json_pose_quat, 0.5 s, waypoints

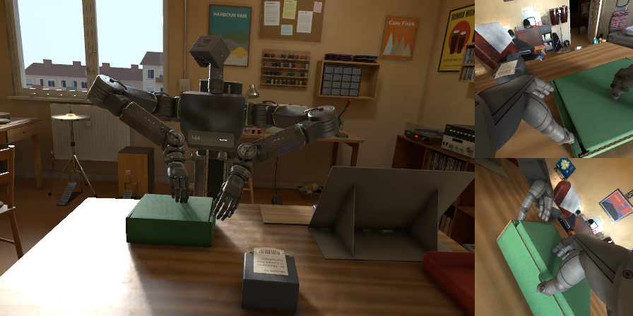R 469 -25 94, 19 2 -98, 85 49 18, 65, tips 12 2 105, 17 79 105, 3 79 105, -11 77 103, -23 77 91. L 511 100 89, 7 -49 -87, -99 -16 1, 81, tips 13 8 103, 17 -89 104, 3 -90 105, -11 -90 102, -24 -88 86. Base. Camera 1441 236 494, -96 -8 -25, -10 99 6
{"right": {"position": [0.469, -0.025, 0.094], "rotation": [0.079, 0.501, 0.860, 0.058], "gripper": 0.065, "thumb": [0.012, 0.002, 0.105], "index": [0.017, 0.079, 0.105], "middle": [0.003, 0.079, 0.105], "ring": [-0.011, 0.077, 0.103], "little": [-0.023, 0.077, 0.091]}, "left": {"position": [0.511, 0.100, 0.089], "rotation": [0.169, 0.736, -0.627, 0.193], "gripper": 0.081, "thumb": [0.013, 0.008, 0.103], "index": [0.017, -0.089, 0.104], "middle": [0.003, -0.090, 0.105], "ring": [-0.011, -0.090, 0.102], "little": [-0.024, -0.088, 0.086]}, "base": [0.000, 0.000, 0.000]}

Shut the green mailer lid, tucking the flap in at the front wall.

{"right": {"position": [0.467, -0.026, 0.087], "rotation": [-0.001, 0.503, 0.864, 0.001], "gripper": 0.073, "thumb": [0.013, -0.002, 0.105], "index": [0.017, 0.082, 0.105], "middle": [0.003, 0.083, 0.105], "ring": [-0.011, 0.081, 0.102], "little": [-0.023, 0.083, 0.089]}, "left": {"position": [0.511, 0.099, 0.088], "rotation": [0.166, 0.735, -0.627, 0.196], "thumb": [0.013, 0.006, 0.103], "index": [0.018, -0.088, 0.104], "little": [-0.023, -0.088, 0.086]}}
